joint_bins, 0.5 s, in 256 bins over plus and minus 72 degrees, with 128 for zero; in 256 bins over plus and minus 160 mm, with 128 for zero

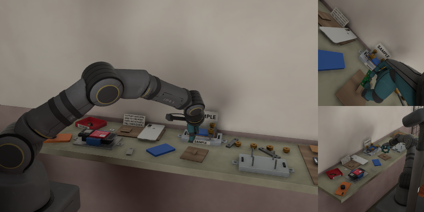R joints 70 47 31 72 16 37 -62, 496 -382 62, 10 0 -100, 99 -5 10, 10, tips 14 23 91, 15 53 92, 6 37 53. Torso joints 538. Base. Camera -526 -501 512, 93 23 -30, 24 -97 2

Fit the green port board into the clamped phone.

152 114 158 171 145 95 105 0 128 128 128 128 128 128 128 128 128 128 128 128 128
